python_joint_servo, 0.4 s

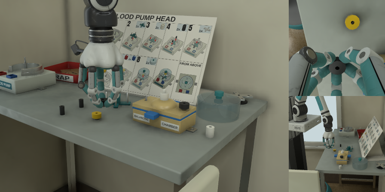R joints 17 20 136 0 24 25, 405 -104 76, 0 0 -100, 74 -67 0, 19, tips 0 -17 145, 18 -5 146, 11 14 146, -10 13 146, -17 -5 146. Torso joints 737. Base. Camera 2 -778 337, 59 75 -30, 79 -62 2
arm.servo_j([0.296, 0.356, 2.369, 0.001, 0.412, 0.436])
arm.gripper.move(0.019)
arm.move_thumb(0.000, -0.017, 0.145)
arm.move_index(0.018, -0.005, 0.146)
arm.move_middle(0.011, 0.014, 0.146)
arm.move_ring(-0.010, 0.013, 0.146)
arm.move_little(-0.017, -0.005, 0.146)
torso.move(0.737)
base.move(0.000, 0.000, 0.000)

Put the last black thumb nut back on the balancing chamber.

arm.servo_j([0.268, 0.354, 2.232, 0.005, 0.551, -0.308])
arm.gripper.move(0.004)
arm.move_thumb(0.000, 0.002, 0.134)
arm.move_index(-0.010, 0.003, 0.126)
arm.move_middle(-0.006, -0.009, 0.127)
arm.move_ring(0.007, -0.010, 0.127)
arm.move_little(0.012, 0.003, 0.126)
